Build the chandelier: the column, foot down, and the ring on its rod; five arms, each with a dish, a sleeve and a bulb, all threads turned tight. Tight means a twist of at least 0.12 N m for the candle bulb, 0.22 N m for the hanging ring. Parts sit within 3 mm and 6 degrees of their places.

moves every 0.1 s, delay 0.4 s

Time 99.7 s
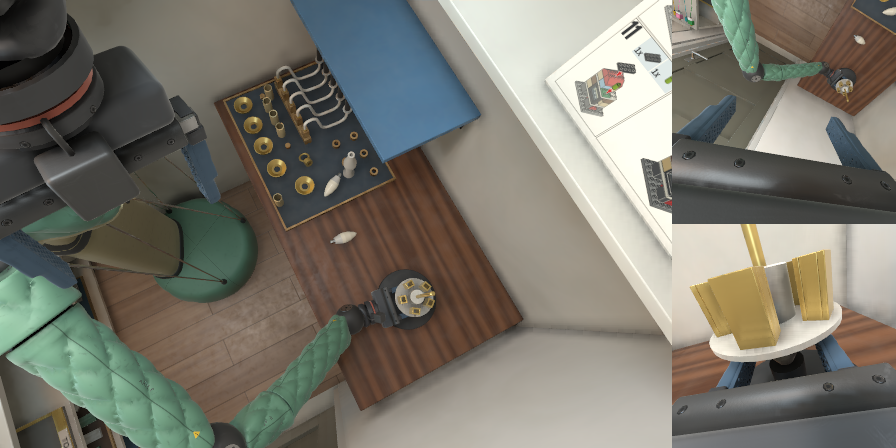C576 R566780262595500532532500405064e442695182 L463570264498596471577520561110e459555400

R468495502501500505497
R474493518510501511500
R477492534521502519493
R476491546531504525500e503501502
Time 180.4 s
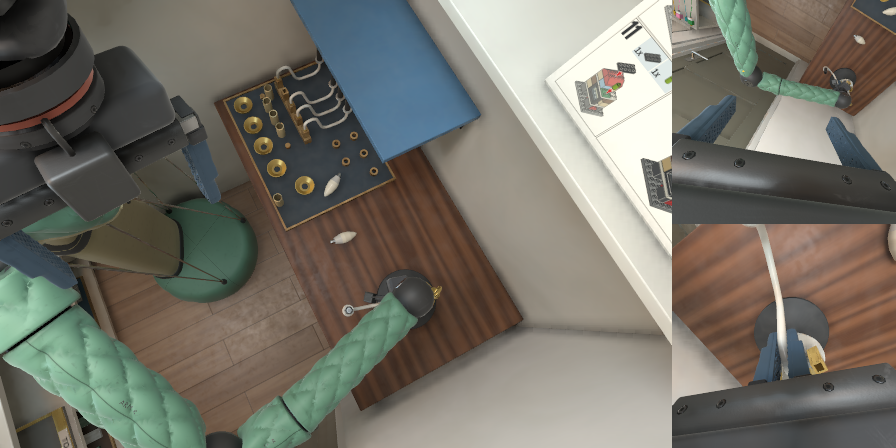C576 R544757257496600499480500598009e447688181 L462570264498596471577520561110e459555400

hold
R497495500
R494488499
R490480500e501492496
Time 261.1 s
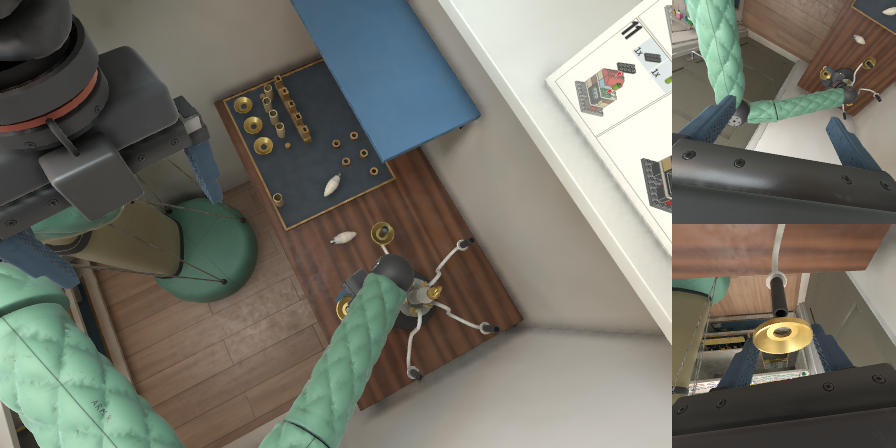C576 R511733250463587468564499423064e462627179 L462570264498596471577520561110e459555400

R499514501
R499507501
hold
hold
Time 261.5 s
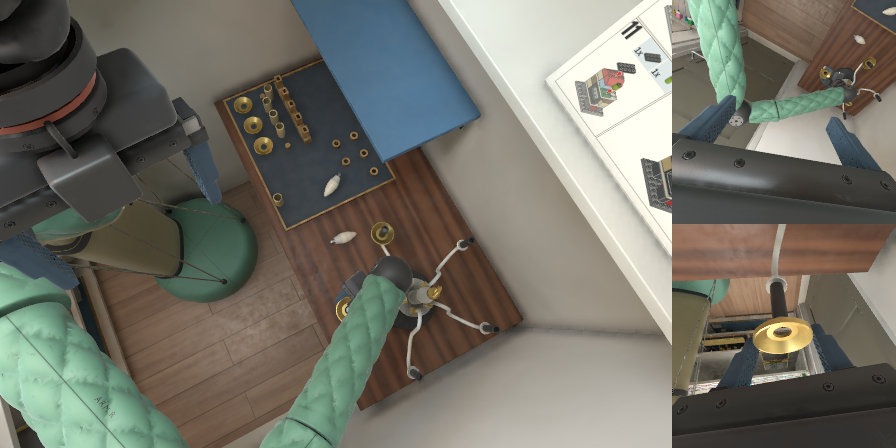C576 R511739250463587468564500423064e464629181 L462570264498596471577520561110e459556400

hold
R499506501
R499515501
R499521501
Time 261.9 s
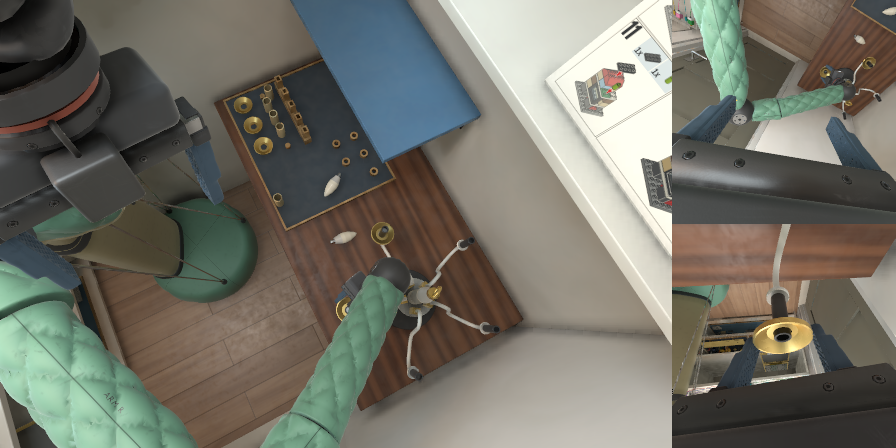C576 R511742250463587468564499423064e464630181 L462570264498596471577520561110e459556400

R500522501
R499520501
R498513501500500499517
R498506501e503511504
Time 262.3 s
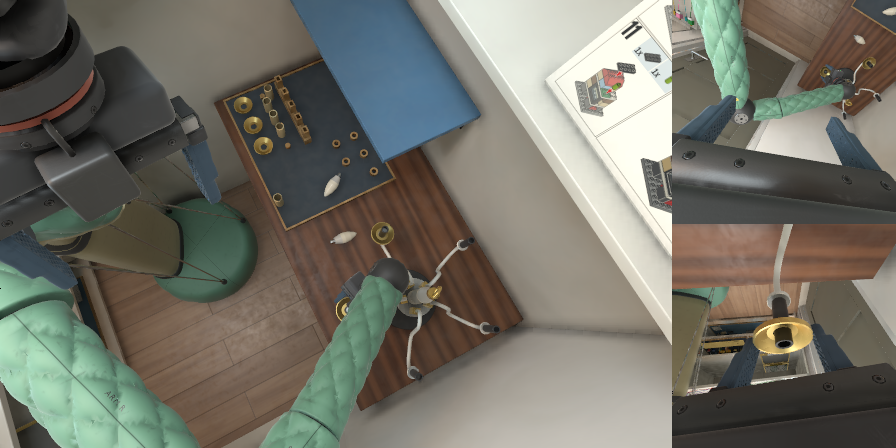C576 R512748250463587468564499423064e465633183 L462570264498596471577520561110e459556400

Re503508504
R499498501
hold
hold
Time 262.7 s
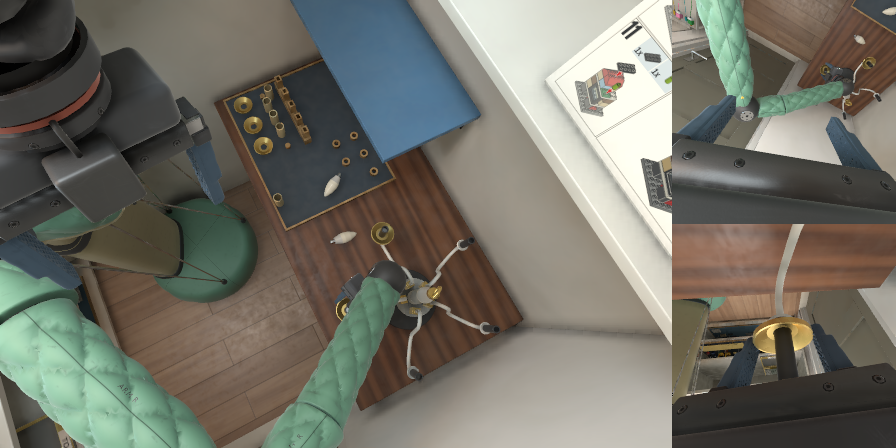C576 R512756250463587468564499423079e466638184 L463570264498596471577520561110e458556400

hold
hold
hold
R501488503
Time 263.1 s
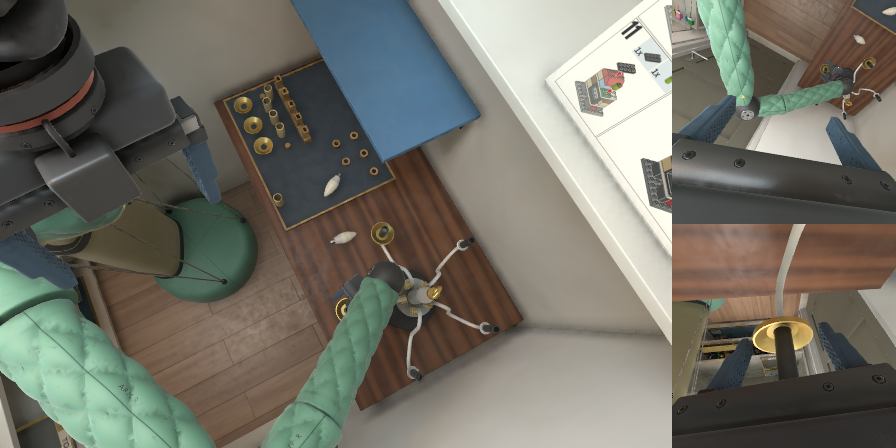C576 R512756250463587468564499423081e466638184 L462570264498596471577520561110e459556400

R503479507
R506478516
R507483527
R504488542501502498500e520501526
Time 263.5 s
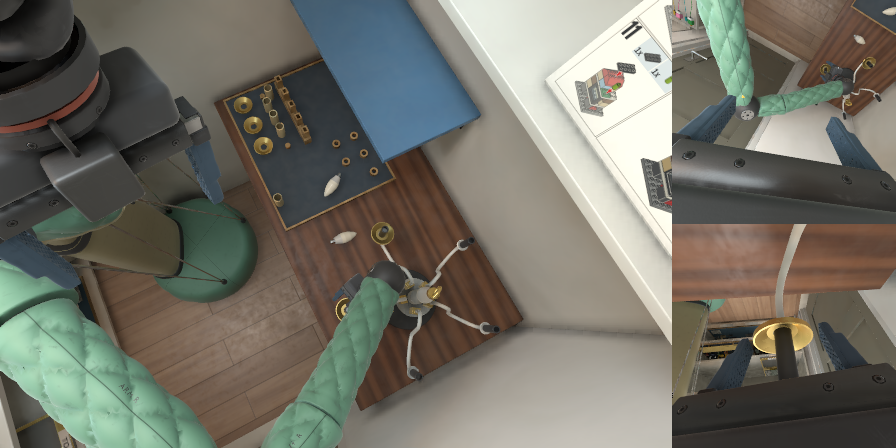C576 R512755250463587468564499423081e466637184 L463570264498596471577520561110e459556400

R498492553501506496500e521504529
R489496557500509495500e520507529
R480499558500512494500e519508529
R472501554500514494500e516509526
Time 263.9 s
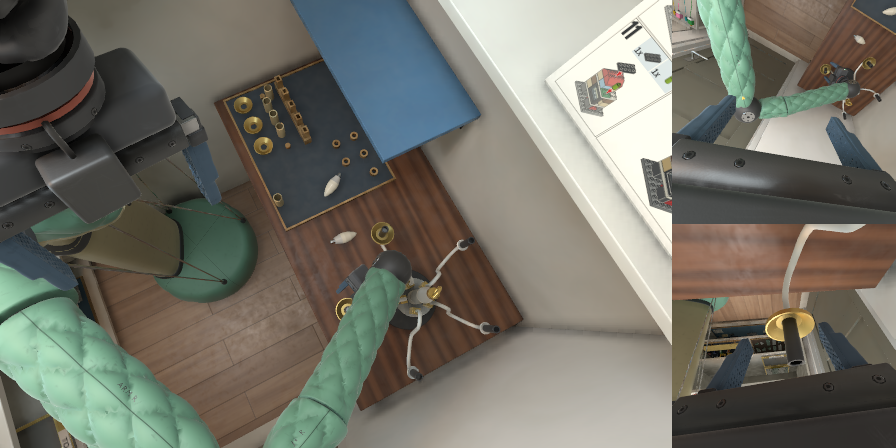C576 R515747259464588469564499423081e471635190 L462570264498596471577520561110e459556400

R468502550499514494500e513511522
R464504549499515493500e513510523
R463506547500516494500e512512523
R462507546500516494500e511514522
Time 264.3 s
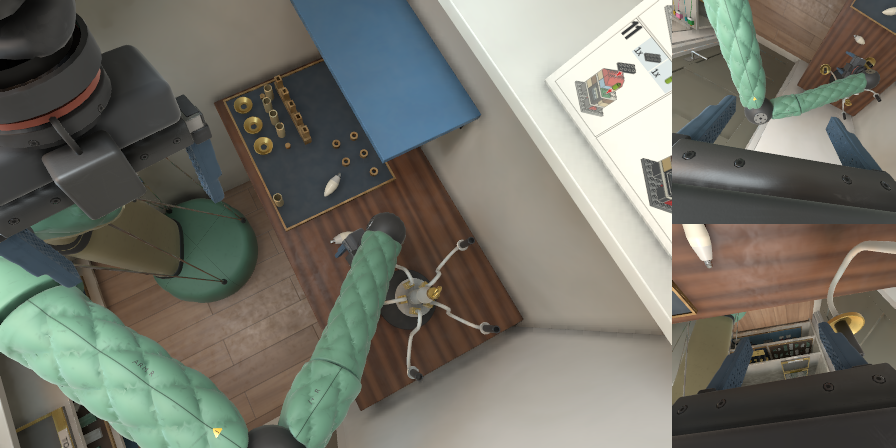C576 R508747287467591475549494413081e478637200 L463570264498596471577520561110e459556399

R461509547500515494500e512516526
R462509546500514495500e512517528
R462510545500514496500e511519528
R462512546501514496500e511520531
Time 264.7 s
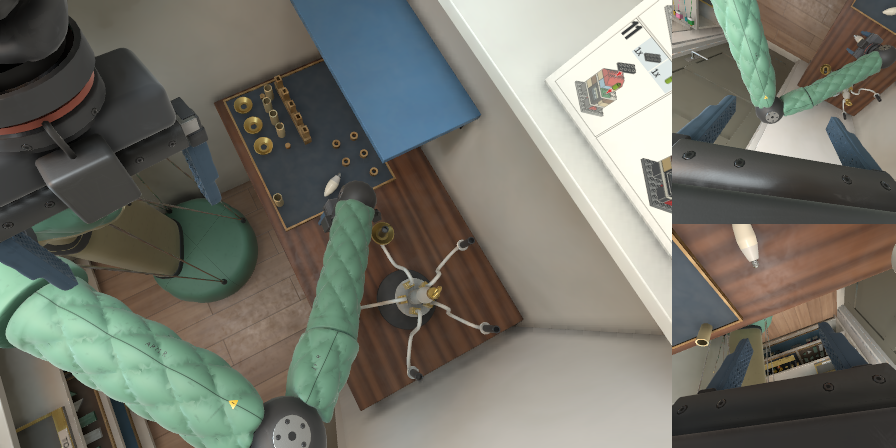C576 R492750308471594481526489404081e483640209 L462570264498596471577520561110e459556399

R464512546501513496500e511519534
R465513547502510496500e510522537
R467514547503507497500e508524539
R468516548503505497500e507525541
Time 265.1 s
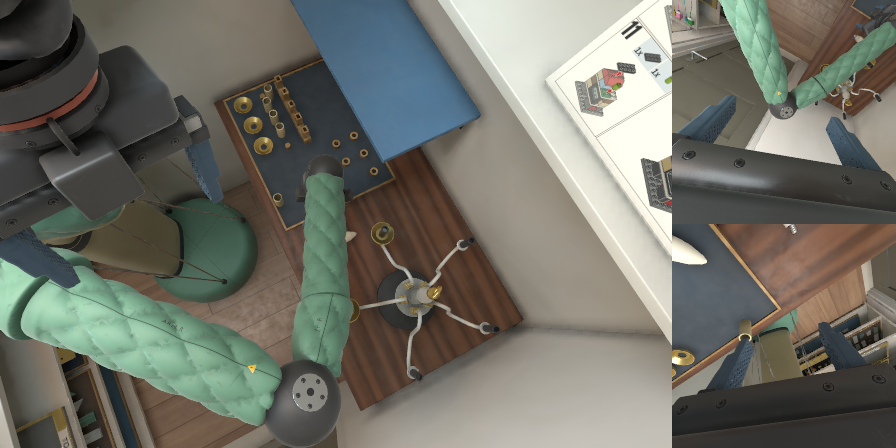C576 R478754325473595486507487401081e488647223 L463570264498596471577520561110e459556399

R470517550503503497500e505527544
R473518550504501498500e503526544
R474520550504501498500
R476523549503501498500
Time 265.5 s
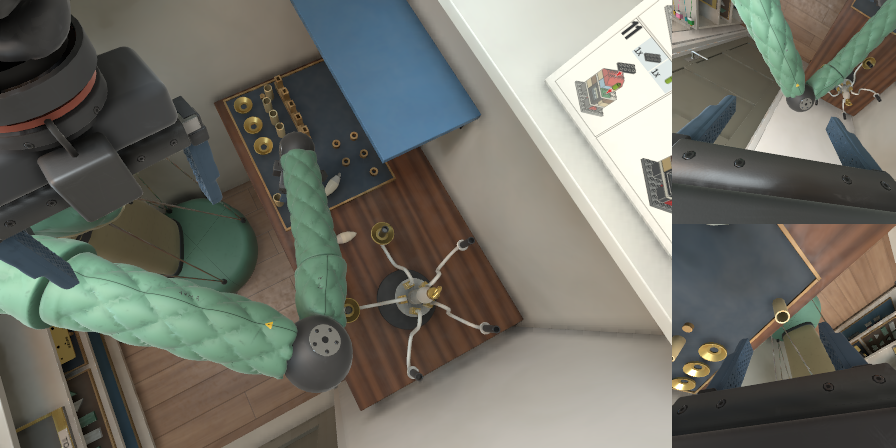C576 R463761346477597492492490401081e493656241 L462570264498596471577520561110e459556399

R477525550503500498500
R481527545503500498500
R483530541503501498500e491527539
R488526529e491523529
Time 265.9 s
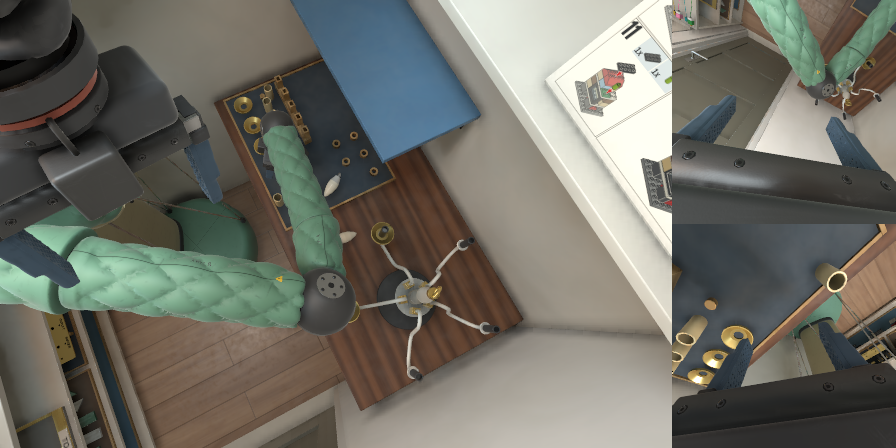C576 R450772372480598498489496401081e493669263 L462570264498596471577520561110e459556398

R492519518e493517518
R495510508
hold
hold
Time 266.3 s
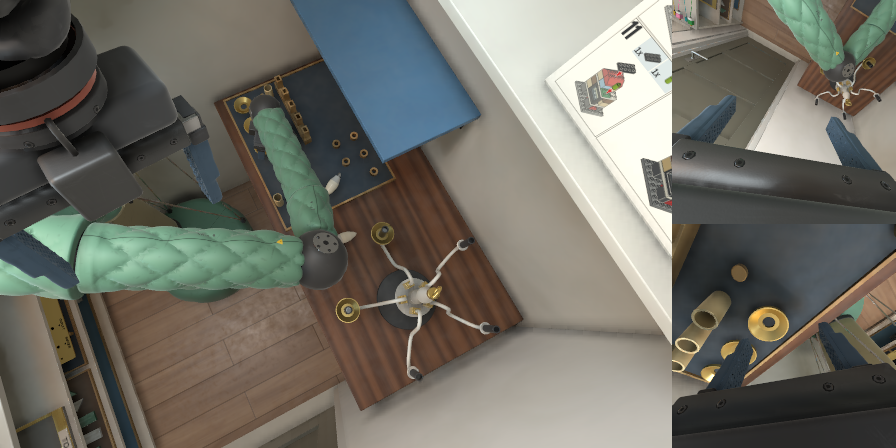C576 R444783387482598501489499401081e490680279 L462570264498596471577520561110e459556398

hold
hold
hold
R499499500
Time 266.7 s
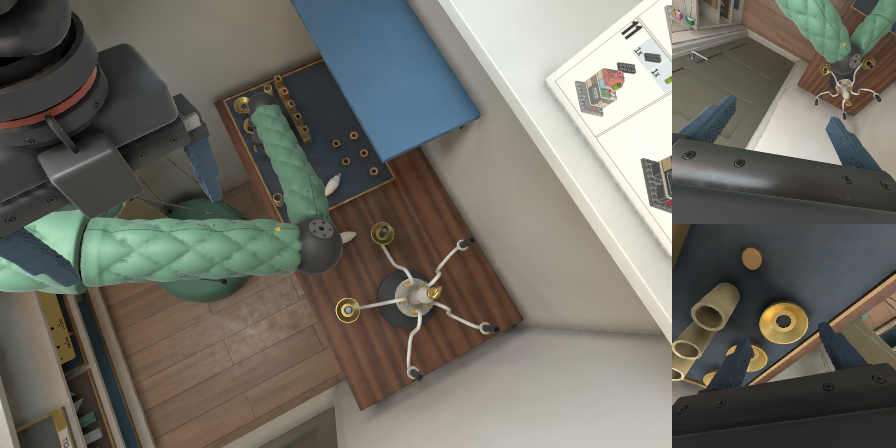C576 R442787391483598502488500401081e489682282 L462570264498596471577520561110e459556398

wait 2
R498508500
R496518500
R494522500
R494520501
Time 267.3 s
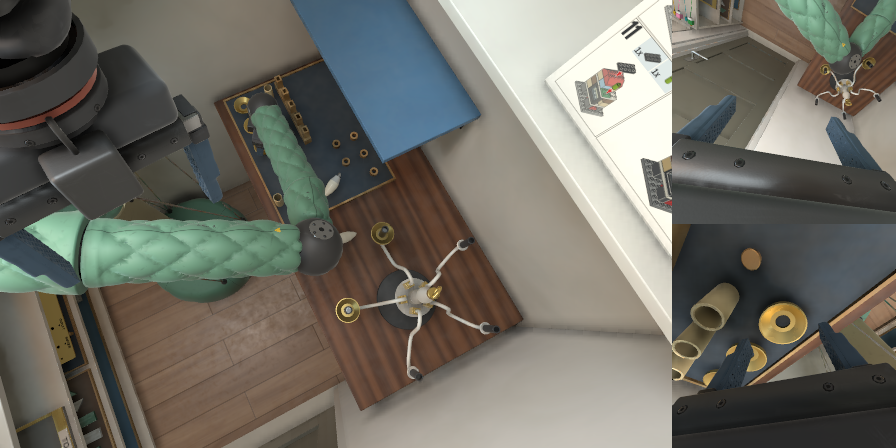C576 R442787391483598502488500401081e489682282 L462570264498596471577520561110e459556398

R497511501
hold
hold
R499499500500500500478
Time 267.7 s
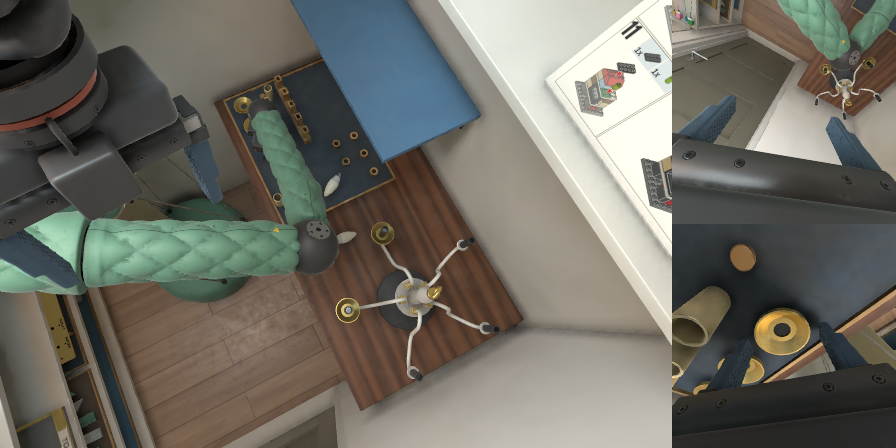C576 R441796391483598502488500401081e487688283 L462570264498596471577520561110e459556398

hold
hold
hold
hold
hold
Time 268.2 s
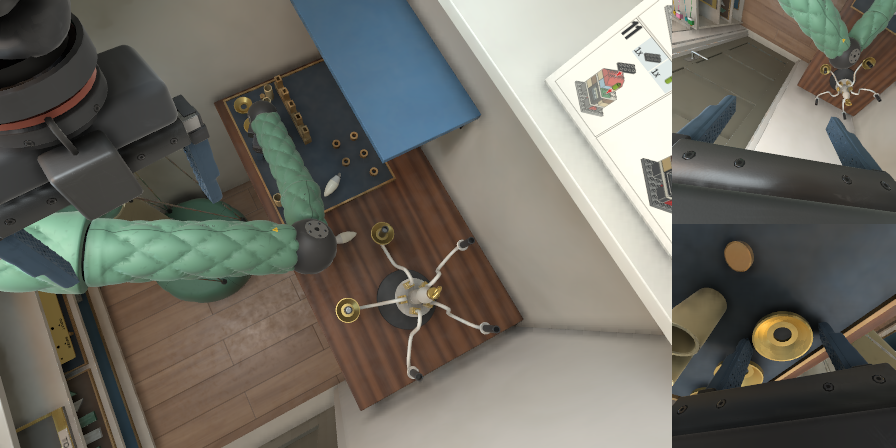C576 R441797391482598502489500401065e486688283 L462570264498596471577520561110e459556398

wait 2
R500488499
R503478496
R513471488
R522468479500501500500e512472473
R529465472e512469465
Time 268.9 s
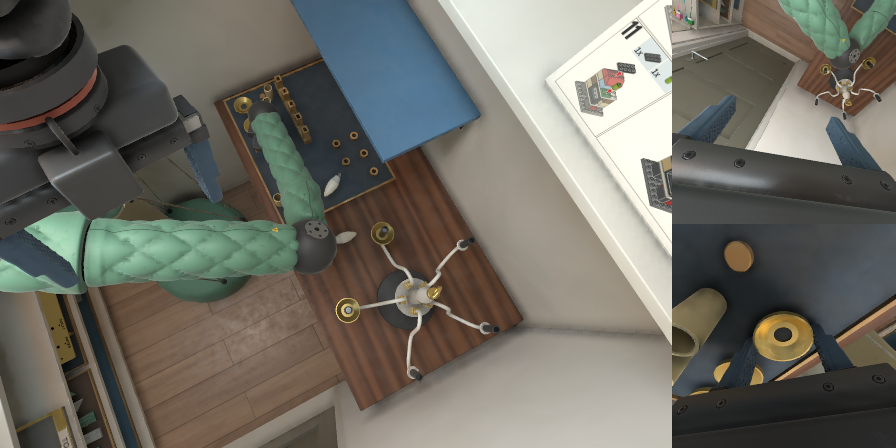C576 R441795390483598502488500401064e487687282 L462570264498596471577520561110e459556398

R533464469500501500500
R534464468
R533465468499502500500
R533467467
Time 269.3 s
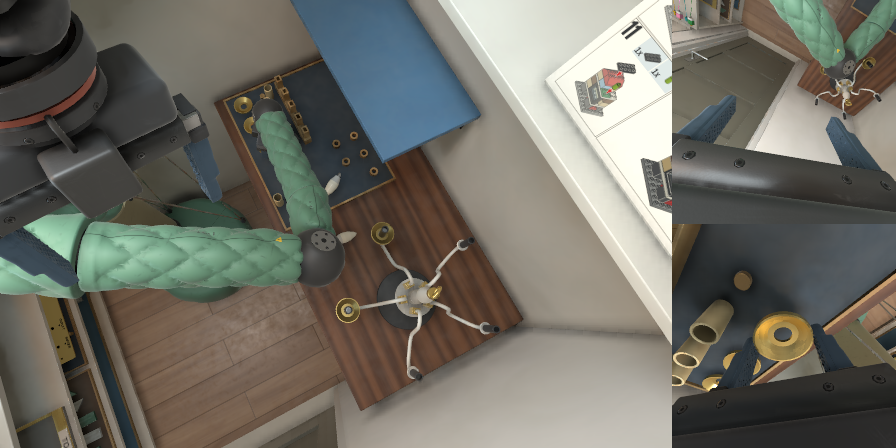C576 R452780380483598502487500401064e491676271 L462570264498596471577520561110e459556398

R534468467499502500500e500473460
R533469466e498474462
R535469465500502500500e496474460
R534472465
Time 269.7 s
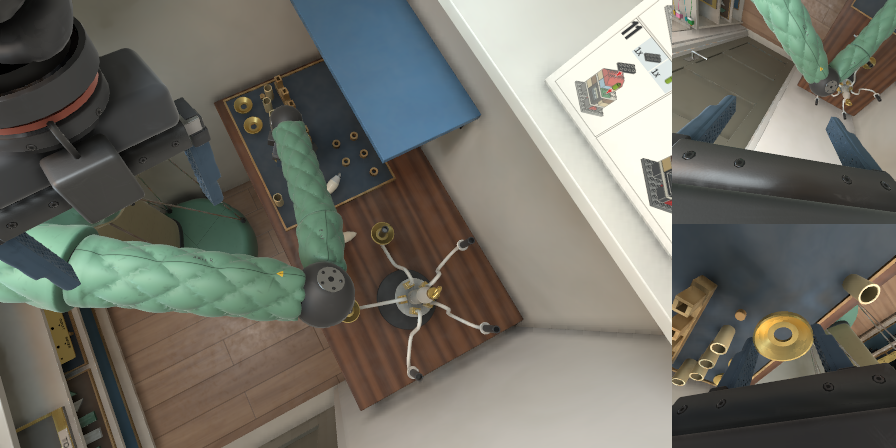C576 R466766367483598503485500401064e494663252 L463570264498596471577520561110e459556398

R535472464499502500500
R536473463
R536475463499502500500
R538477463e489484468
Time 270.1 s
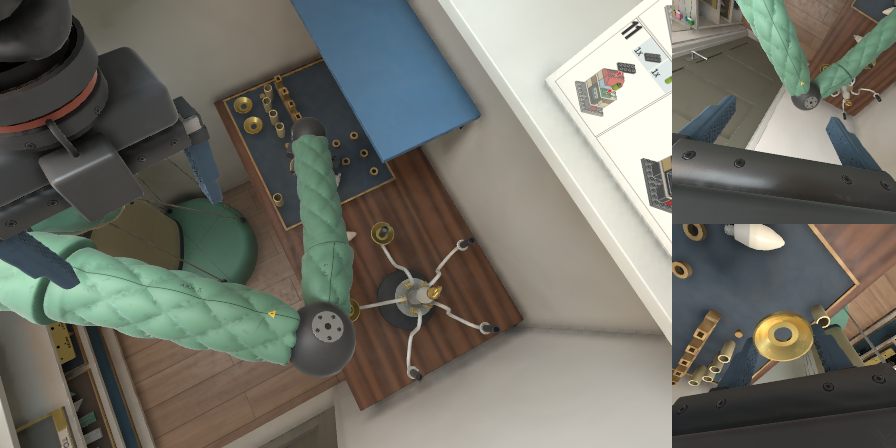C576 R481754352483598503482500402064e492651234 L462570264498596471577520561110e458556399

R539479464500502500500e489487472
R540482465500502500500e490490477
R542485466499502500500
R545487467499502500500
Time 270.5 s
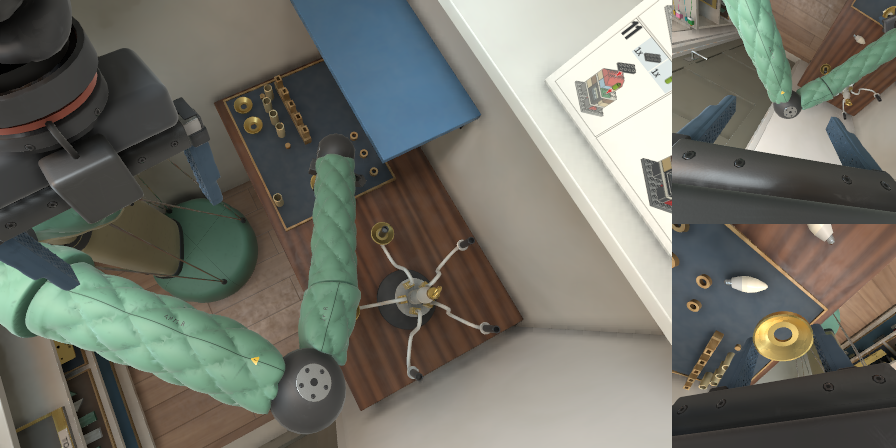C576 R498743334483598503480499402064e487642218 L462570264498596471577520561110e459556399

R545489470
R548491472499502499500e499499498
R550493475e502501504
R551495479500502500500e505505510
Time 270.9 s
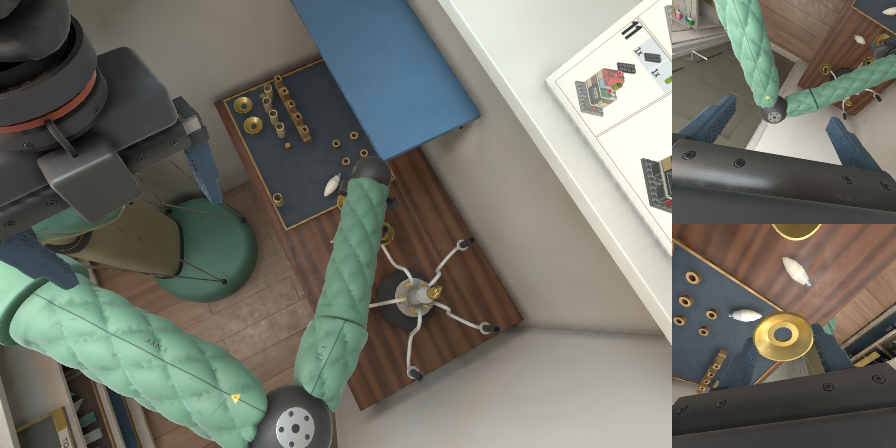C576 R520736317482598503477499403064e482638208 L462570264498596471577520561110e459556399

R552498481500502500500e509507517
R553498484e511508522
R556498487499501499500e512512527
R556499491e516515536
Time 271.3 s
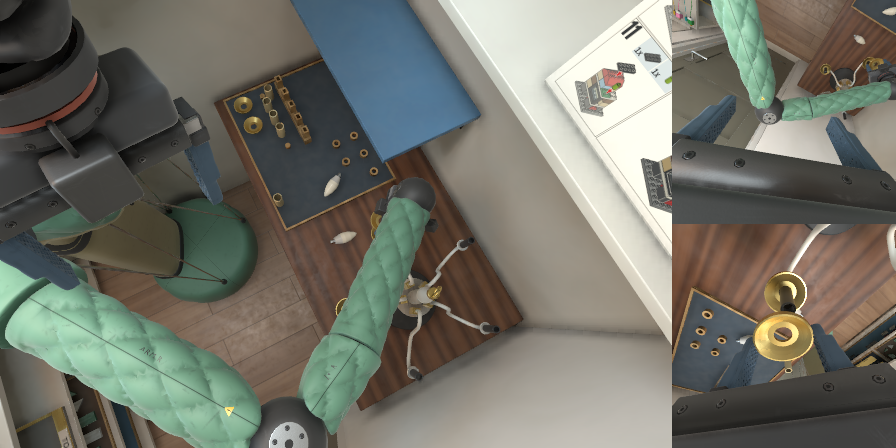C576 R543734306481598504474499404064e482637207 L463570264498596471577520561110e459555399

R554501493500501499500e517514541
R551502497500501499500
R546502501
R534504504
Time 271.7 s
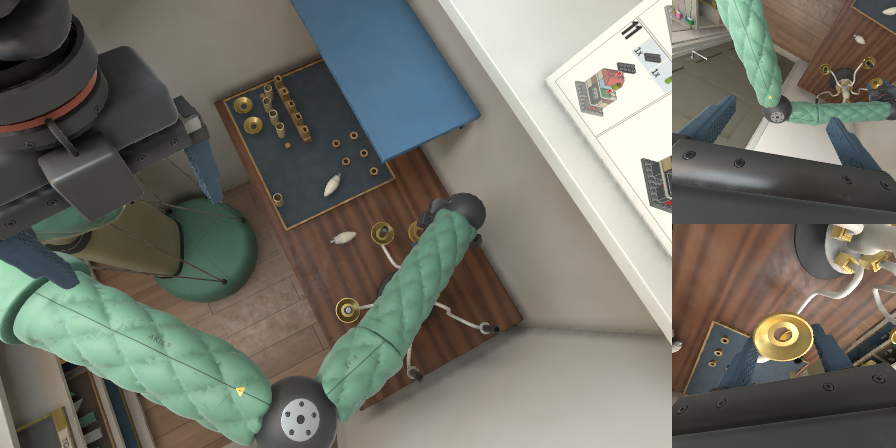C576 R565734300481598503473498404064e486640216 L463570264498596471577520561110e459555399

R521504506
R509503504
R501499502
hold
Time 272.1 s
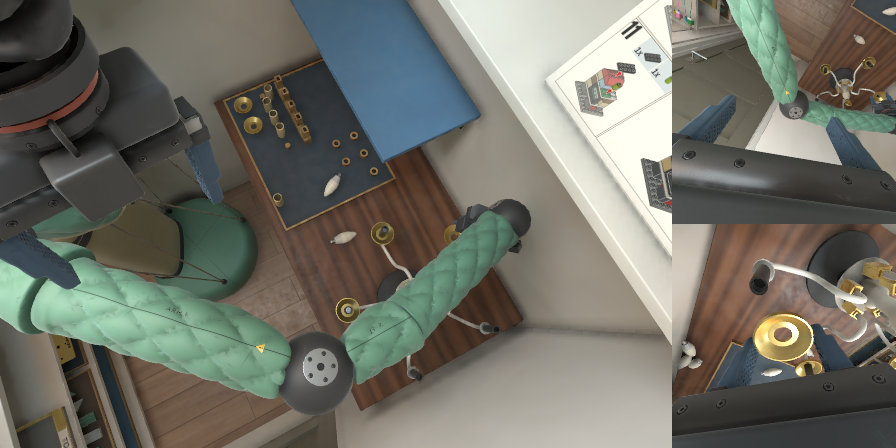C576 R587736299482598504472499404064e491645231 L463570264498596471577520561110e458555399

hold
hold
hold
R499498503
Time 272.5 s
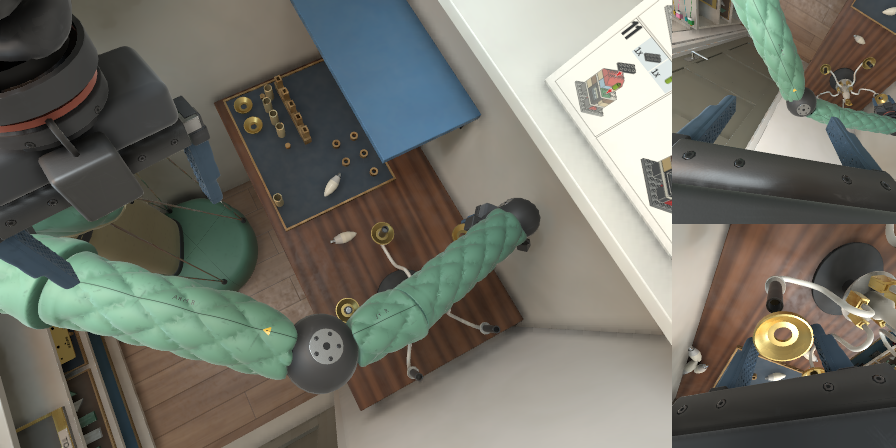C576 R588737300482598504472499404064e492646234 L462570264498596471577520561110e458555399

R499498503
R498498502
hold
hold
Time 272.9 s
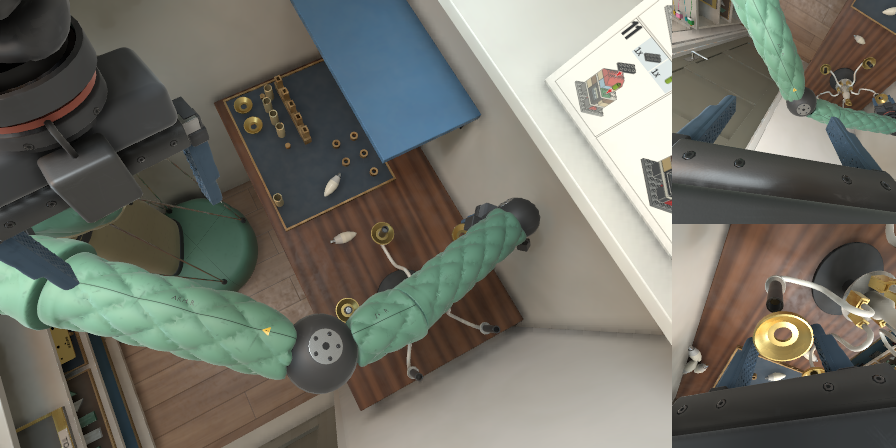C576 R588737301482598504472499404064e493646235 L463570264498596471577520561110e458555399

hold
R507499498e506507526
R516501496e507512535
R516504497
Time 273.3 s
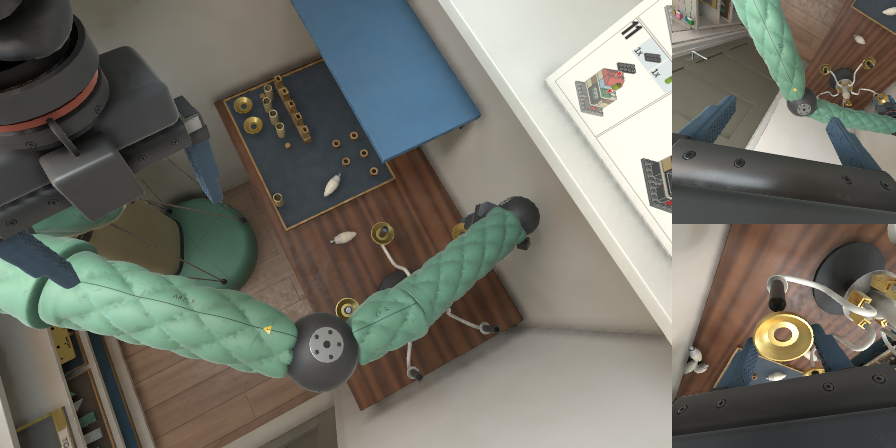C576 R588737301482598504472499404064e493646235 L462570264498596471577520561110e458555399

R510510498
R505511499
R500510499
R498504499
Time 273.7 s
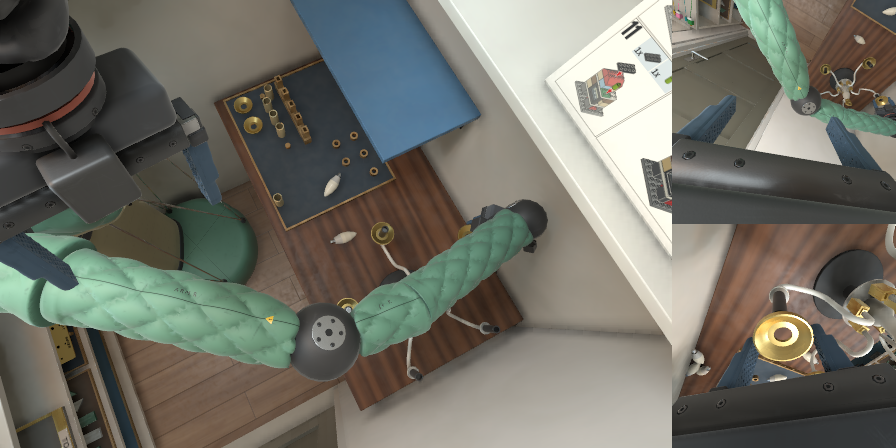C576 R594739299482598504472498404064e494648241 L463570264498596471577520561110e458556399

hold
hold
hold
R498506502
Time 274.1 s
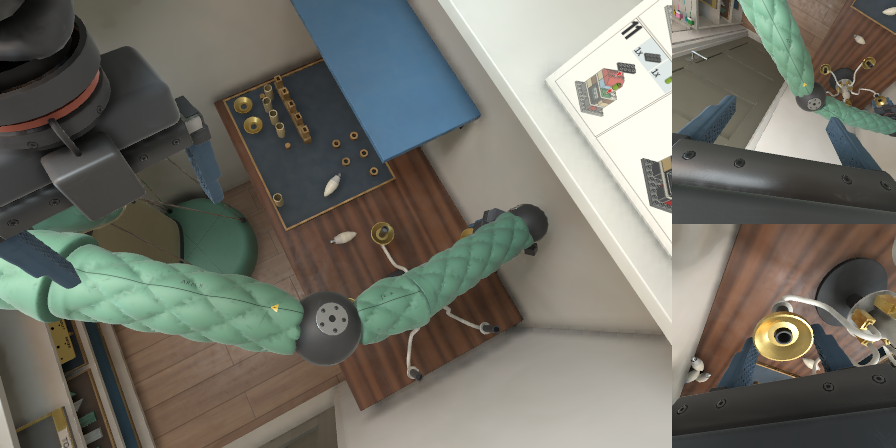C576 R596743298482598504472499404064e494651243 L462570264498596471577520561110e458555399

R498515501
R497521500
R497522500
R498519501e501520531
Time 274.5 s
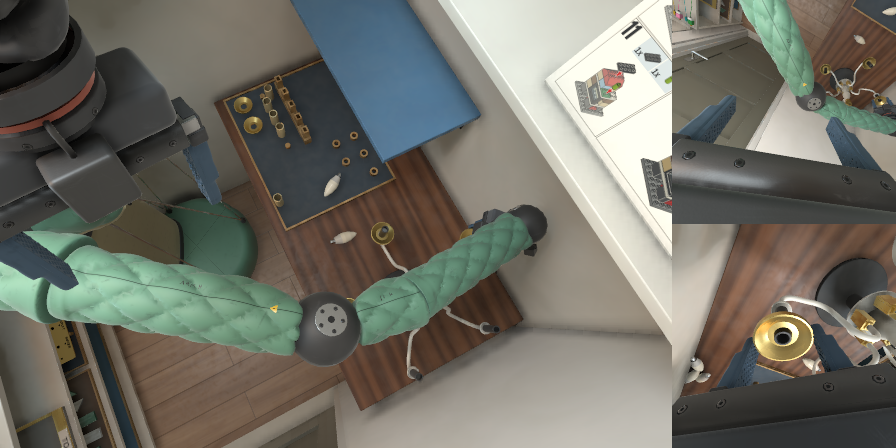C576 R596744298482598504472499404064e494652244 L462570264498596471577520561110e458555399

R498513501500500499517
R498503501
R497499500
hold
